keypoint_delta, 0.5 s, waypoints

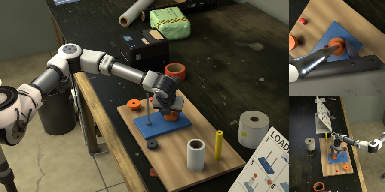R 52 934 1200, 12 89 45, 96 1 -27, 54. Camera 995, -3 57 82, 100 6 0

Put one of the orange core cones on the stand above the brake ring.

R500503500489499503511500497
